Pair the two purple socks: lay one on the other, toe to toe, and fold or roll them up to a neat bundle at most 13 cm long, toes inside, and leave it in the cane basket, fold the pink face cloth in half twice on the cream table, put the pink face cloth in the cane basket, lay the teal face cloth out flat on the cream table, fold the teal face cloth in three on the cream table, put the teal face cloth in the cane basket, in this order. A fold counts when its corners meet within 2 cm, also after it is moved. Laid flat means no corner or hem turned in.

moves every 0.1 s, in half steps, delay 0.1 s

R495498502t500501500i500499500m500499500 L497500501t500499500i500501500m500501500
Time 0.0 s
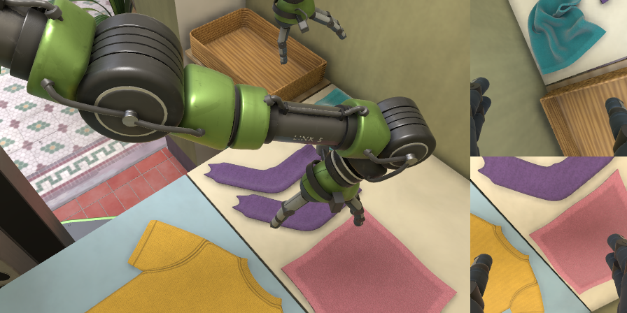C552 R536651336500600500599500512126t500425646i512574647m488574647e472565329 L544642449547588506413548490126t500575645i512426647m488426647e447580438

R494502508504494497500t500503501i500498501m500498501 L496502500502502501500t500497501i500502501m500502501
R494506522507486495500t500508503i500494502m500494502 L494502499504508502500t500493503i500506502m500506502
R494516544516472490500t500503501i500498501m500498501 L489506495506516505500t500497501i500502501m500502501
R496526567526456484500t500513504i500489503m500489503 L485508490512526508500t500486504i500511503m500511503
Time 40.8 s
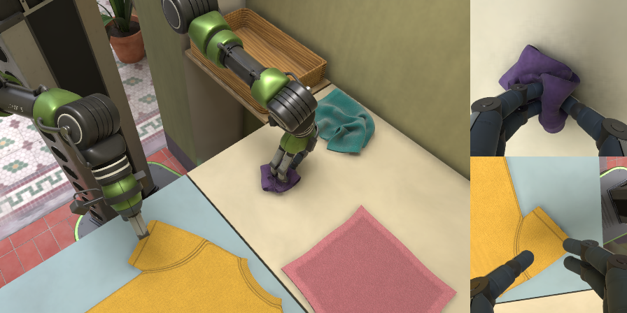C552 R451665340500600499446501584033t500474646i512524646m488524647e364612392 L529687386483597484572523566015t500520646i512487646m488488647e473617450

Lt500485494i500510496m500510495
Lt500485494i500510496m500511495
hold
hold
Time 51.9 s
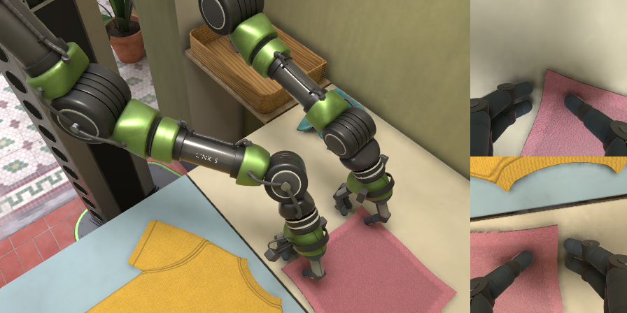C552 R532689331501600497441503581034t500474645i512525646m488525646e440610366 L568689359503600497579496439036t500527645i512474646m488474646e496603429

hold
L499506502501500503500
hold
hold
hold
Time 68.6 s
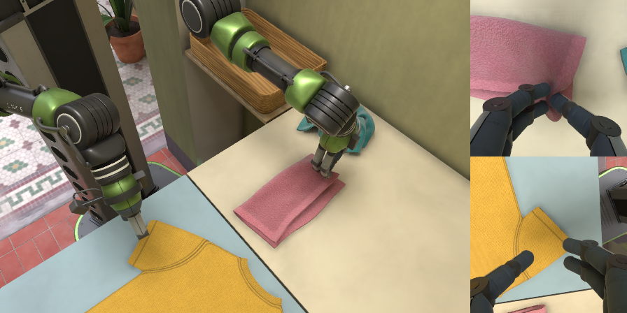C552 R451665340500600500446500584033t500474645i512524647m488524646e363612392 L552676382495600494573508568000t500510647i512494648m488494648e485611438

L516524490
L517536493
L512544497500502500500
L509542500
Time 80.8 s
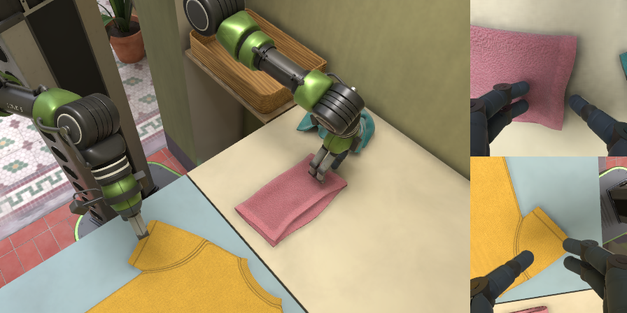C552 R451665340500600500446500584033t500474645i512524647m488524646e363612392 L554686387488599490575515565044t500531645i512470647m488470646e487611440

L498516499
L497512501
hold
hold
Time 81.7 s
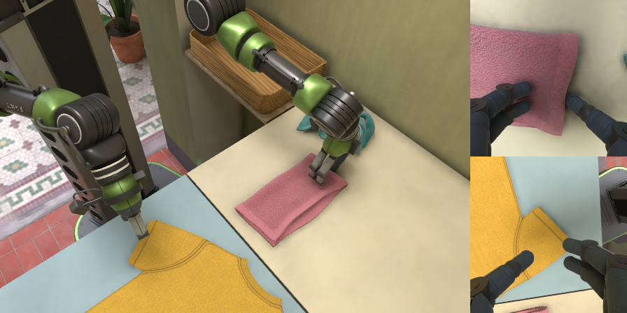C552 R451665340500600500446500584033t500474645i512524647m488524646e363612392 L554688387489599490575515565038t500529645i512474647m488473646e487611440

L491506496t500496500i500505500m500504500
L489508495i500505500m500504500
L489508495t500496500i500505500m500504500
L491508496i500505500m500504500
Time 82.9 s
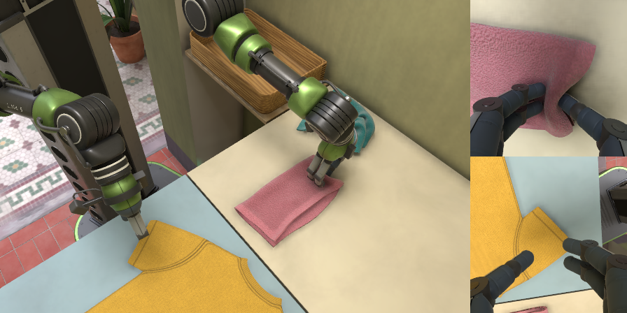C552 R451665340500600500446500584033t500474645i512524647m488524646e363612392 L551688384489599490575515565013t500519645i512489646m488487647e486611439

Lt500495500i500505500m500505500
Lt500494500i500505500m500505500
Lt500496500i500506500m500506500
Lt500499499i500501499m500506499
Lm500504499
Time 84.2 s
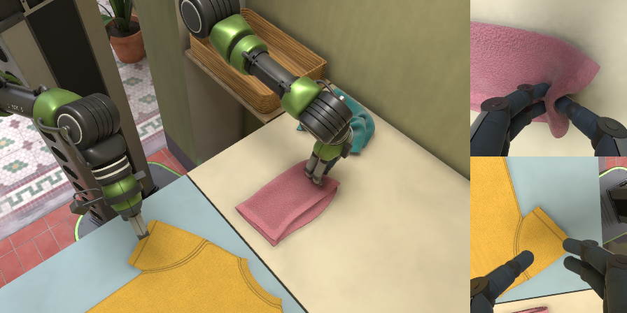C552 R451665340500600500446500584033t500474645i512524647m488524646e363612392 L548682381492599493573510567004t500513645i512493647m488492647e484611438

L451442458515492483500
L447450454518490482500
L449462455518490482500i500511495
L456474463514490485500t500486494
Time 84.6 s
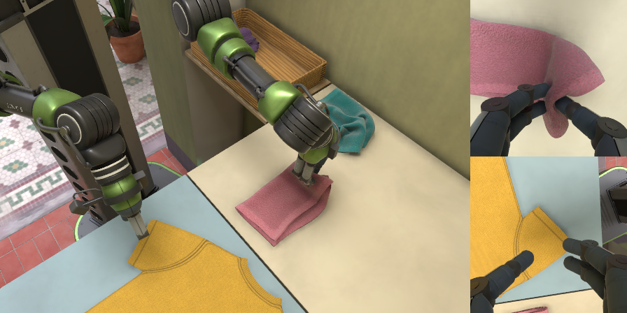C552 R451665340500600500446500584033t500474645i512524647m488524646e363612392 L540672374503600503570496571003t500513645i512493647m488492647e481611434

L470484474510494489500
L484494488
hold
hold
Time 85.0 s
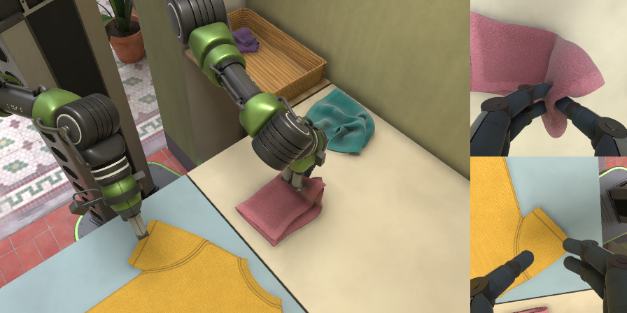C552 R451665340500600500446500584033t500474645i512524647m488524646e363612392 L535669369509599509567487573003t500513645i512494647m488493647e479609428

hold
L493502496497498496500
L484506488496498494500
L467512473498496486500
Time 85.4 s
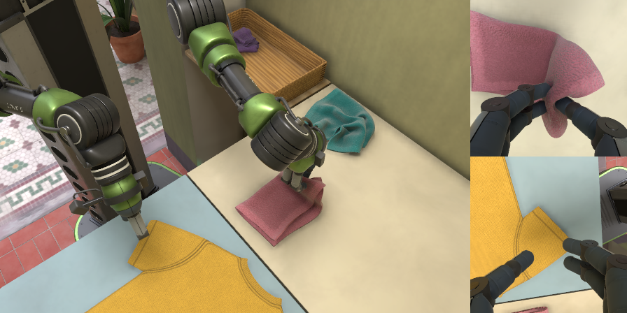C552 R451665340500600500446500584033t500474645i512524647m488524646e363612392 L534669369510599508566487574003t500513645i512494647m488493647e479608428

L455520460502492481500
L447532454505490480500
L447544454505490480500
L451554458504492482500
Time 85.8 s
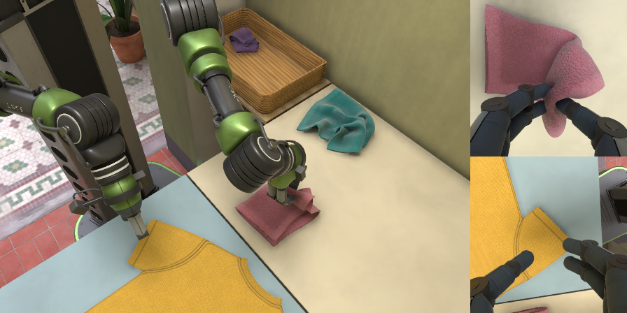C552 R451665340500600500446500584033t500474645i512524647m488524646e363612392 L527673362520597511561479576003t500513645i512494647m488493647e476607423

L459558465503494484500
L470550474503496488500
L480536486
L489520495501498498500
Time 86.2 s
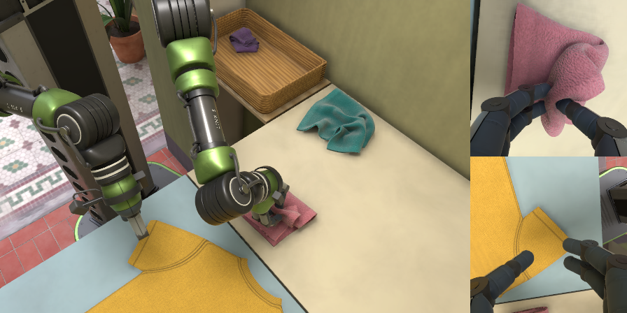C552 R451665340500600500446500584033t500474645i512524647m488524646e363612392 L521682356529595514556471578003t500513645i512494646m488493647e474599411

hold
hold
hold
hold
hold
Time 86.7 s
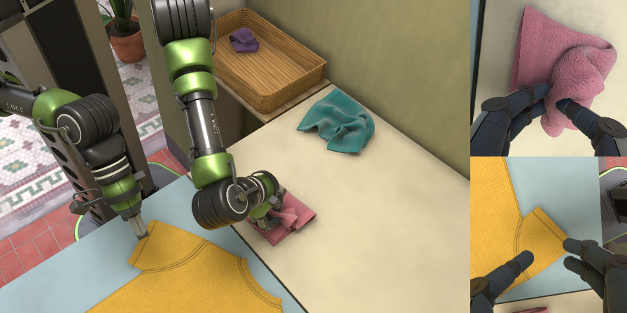C552 R451665340500600500446500584033t500474645i512524647m488524646e363612392 L520684355529595515555471578003t500513645i512494646m488493647e474595407

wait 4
L498502499498500499500t500489495i500506496m500507496
L496502498t500499498i500496499m500497498
L495502497t500507500i500486500m500488500
L493502496t500510500i500485500m500486500
L492502494t500511501i500485501m500486501
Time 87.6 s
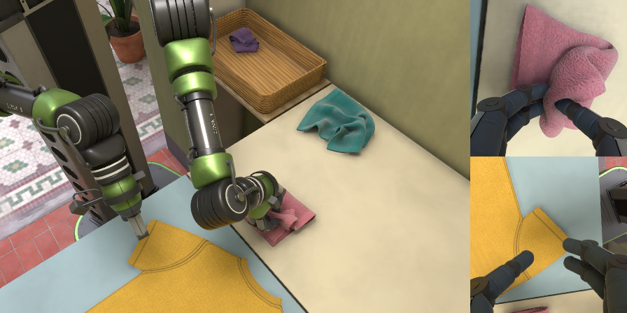C552 R451665340500600500446500584033t500474645i512524647m488524646e363612392 L520684355529595514555471578008t500514645i512490646m488489646e474596407

L487500489497500501500t500508500i500493500m500493500
L483498485496500505500t500502500m500498500
L473498478496500509500
L467494473494500513500t500496499i500502499m500503499
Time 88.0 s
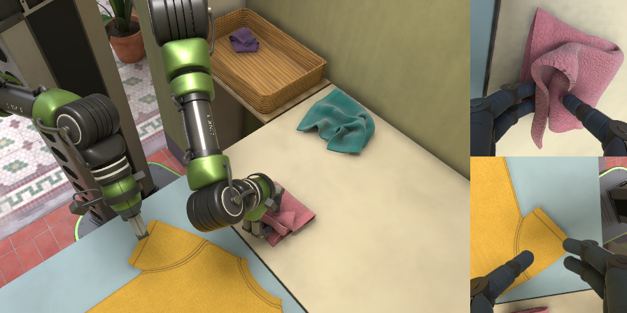C552 R451665340500600500446500584033t500474645i512524647m488524646e363612392 L518683353529595513556473579031t500525645i512477646m488477647e473595406

L464482469493500514500t500492498i500506499m500507498
L469472472490498515500t500488496i500509498m500509497
L484458479481486517500t500492498i500507499m500506499
L503454486470470516500t500507502i500494501m500493501
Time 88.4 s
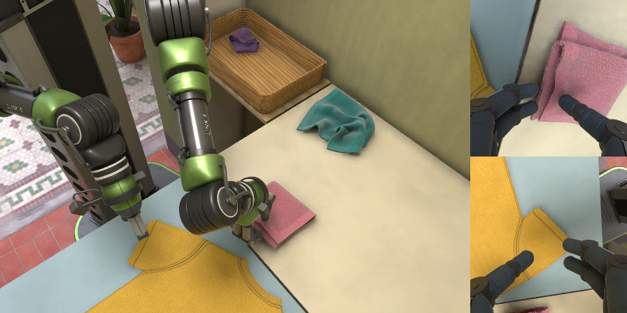C552 R451665340500600500446500584033t500474645i512524647m488524646e363612392 L512681348521597509557480580019t500518643i512482645m488483645e472594405

L525470490457444515500m500491502
L541492493448422510500
L552504499449406509500t500506501i500495501m500495501
L556506505454398509500t500504500i500496500m500496500
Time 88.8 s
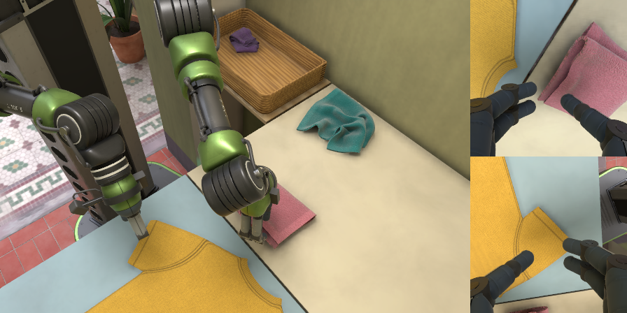C552 R451665340500600500446500584033t500474645i512524647m488524646e363612392 L514675345513599490532505595029t500523645i512477646m488477646e476600413

L555500511460396509500i500497500m500497500
L553500519465394512500t500503500i500497500m500497500
L550498525471394515500
L547500532475394519500t500502500i500498500m500497500
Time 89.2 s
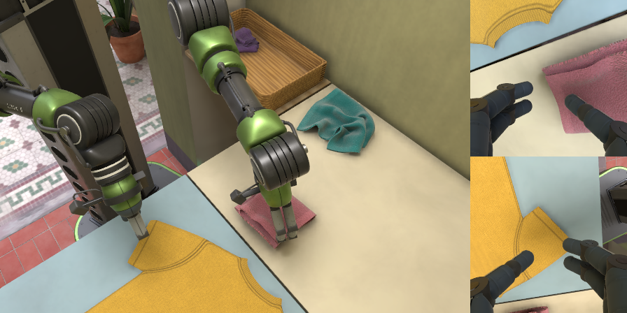C552 R451665340500600500446500584033t500474645i512524647m488524646e363612392 L524675345519595474470531590037t500527645i512474646m488474646e481604420

L542500538481394522500t500502500i500498500
L536502544485392526500t500502500i500497500m500497500
L528504547490392531500t500502500
L519506547491394536500t500503500i500497500m500498500
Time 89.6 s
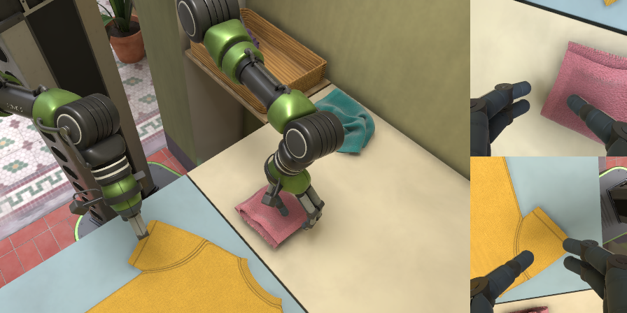C552 R451665340500600500446500584033t500474645i512524647m488524646e363612392 L532675352524594477419533548041t500530645i512472646m488471646e485606427

L509506549494396539500t500502500
L503506548496396545500t500503500i500498500m500498500
L495504547499398553500
L490504544501404558500i500498500m500498500
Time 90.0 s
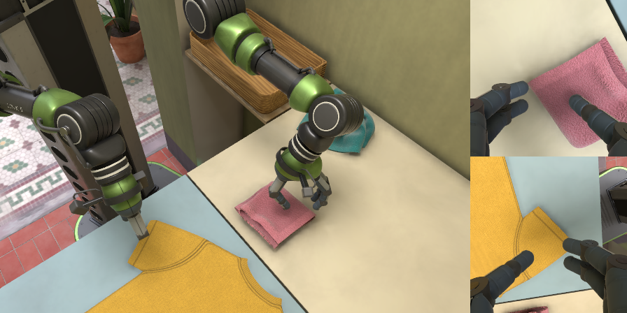C552 R451665340500600500446500584033t500474645i512524647m488524646e363612392 L534676360514598486402512486046t500532645i512469646m488469646e488609435

L488506534501420552500
L488510525502440541500
L491508514501466525500
L494506508501484512500
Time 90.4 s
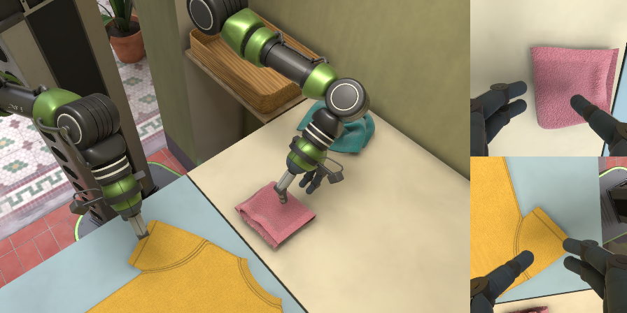C552 R451665340500600500446500584033t500474645i512524647m488524646e363612392 L532677366489599487422483439049t500534645i512467646m488468646e489611441

hold
hold
hold
L489502490503502495500t500499500i500501500
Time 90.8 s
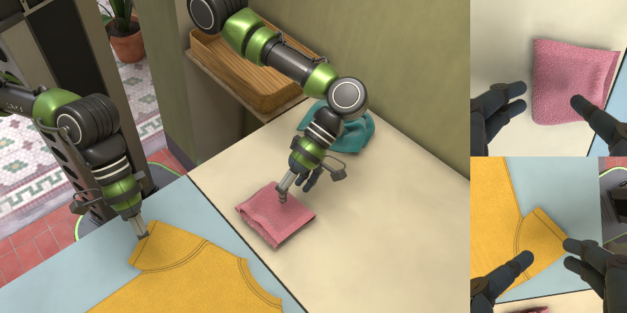C552 R451665340500600500446500584033t500474645i512524647m488524646e363612392 L531677367485598487428480434049t500534645i512467646m488468646e489611442

L476500475508502488500t500498500i500503500m500502500
L456500454516502481500t500496500
L441500438521500475500t500497500m500503500
L432506429525500472500t500497500i500502500
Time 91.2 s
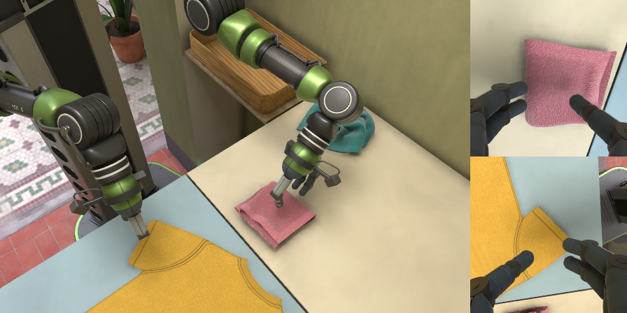C552 R451665340500600500446500584033t500474645i512524647m488524646e363612392 L528677364490599491426487434046t500532645i512469646m488469646e486611440

L433512432521500475500t500493498i500506499m500506499
L448526448515500483500t500498500i500502500m500501500
L463538466507500490500t500501500
L481536484503500495500i500498501
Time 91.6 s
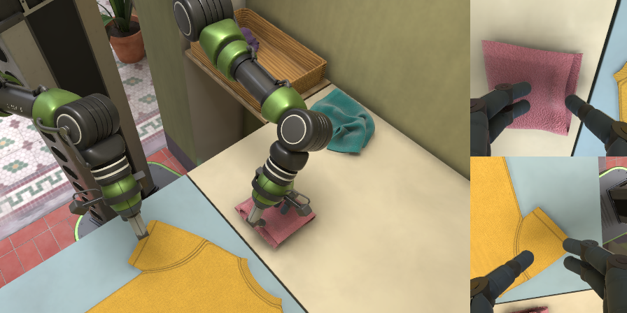C552 R451665340500600500446500584033t500474645i512524647m488524646e363612392 L517679352505600505426507433037t500527644i512473646m488473646e481610432

L491528496
hold
hold
hold
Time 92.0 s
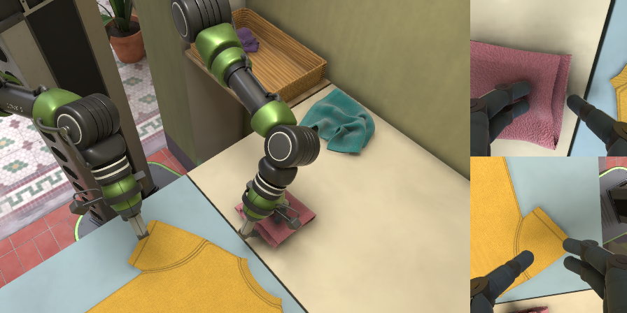C552 R451665340500600500446500584033t500474645i512524647m488524646e363612392 L515685350507600507426510433041t500530645i512471647m488471646e481609430

L500504500496500505500
L502506501492500507500t500497500i500505499m500504500
L503506504t500496500
L504504506i500505499m500504500
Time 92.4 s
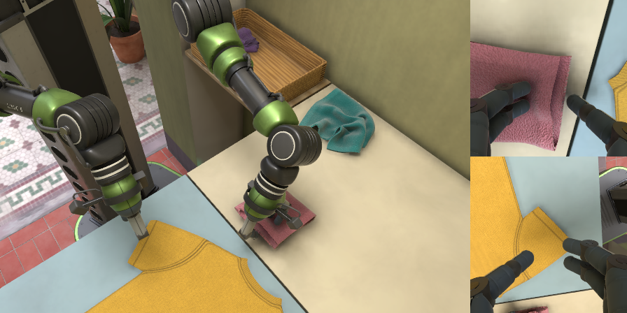C552 R451665340500600500446500584033t500474645i512524647m488524646e363612392 L515685350505600504426506433039t500529645i512473647m488472646e481609431

L504502506499500502500t500496500i500504500m500504500
L504502506t500496500i500504500m500504500
L505502507t500496500m500504500
L505502507t500496500i500504500m500504500
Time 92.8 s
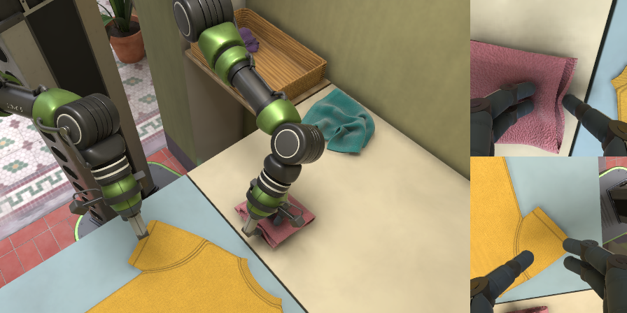C552 R451665340500600500446500584033t500474645i512524647m488524646e363612392 L516685350504600503426505433029t500524645i512477646m488477646e482609431

L505502507t500496500i500504500m500504500
L504502506t500496500i500504500m500504500
L505502507t500496500i500504500m500504500
L505502507t500496501i500504501m500504501
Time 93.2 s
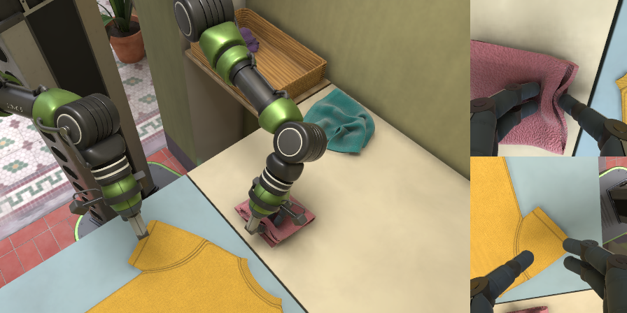C552 R451665340500600500446500584033t500474645i512524647m488524646e363612392 L517685351504600503426505433020t500519645i512482646m488482646e482609432

L505502507t500496501m500504501
L505502507t500495500i500504500m500504500
Lt500494500i500505500m500505500
Lt500494500i500505500m500505500
